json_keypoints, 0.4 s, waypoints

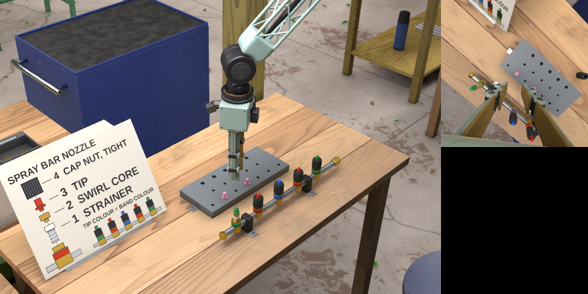R 899 182 150, 0 1 -100, -17 -99 -1, 42. Base. Camera 890 1667 1248, 3 -82 -57, -100 -4 0
{"arm": {"points": [898.8, 180.4, 269.7, 904.2, 212.2, 150.1, 893.8, 151.1, 149.4]}, "base": [0.0, 0.0, 0.000]}

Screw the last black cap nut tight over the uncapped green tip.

{"arm": {"points": [902.7, 77.2, 253.4, 894.3, 107.6, 133.5, 911.0, 47.9, 133.2]}, "base": [0.0, -0.2, 0.000]}
